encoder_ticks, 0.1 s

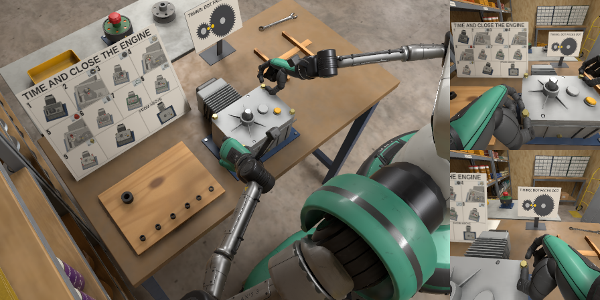R joints 47 50 -73 103 26 -40 97, 518 -97 1001, 13 56 -82, 97 -24 -1, 9, tips 16 31 105, 18 65 107, 7 45 63, -10 43 56, -22 41 51. L joints 18 57 -57 128 4 -53 107, 390 87 1000, 18 -55 -82, -95 -31 0, 9, tips 19 -31 106, 18 -65 107, 7 -45 63, -11 -42 56, -22 -41 51. Torso joints 436. Base. Camera 5 471 1926, 39 -32 -87, -63 -78 0
2587,2619,1214,3223,2343,1595,3149,9,16,31,105,18,65,107,7,45,63,-10,43,56,-22,41,51,2255,2693,1396,3509,2093,1440,3270,9,19,-31,106,18,-65,107,7,-45,63,-11,-42,56,-22,-41,51,436,0,0,2048

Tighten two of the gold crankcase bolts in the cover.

2586,2618,1214,3222,2341,1596,3150,9,14,31,106,18,65,107,7,45,62,-10,44,55,-21,41,51,2257,2691,1395,3509,2097,1439,3267,9,19,-31,106,17,-65,108,7,-44,63,-11,-43,56,-21,-42,52,436,0,0,2048
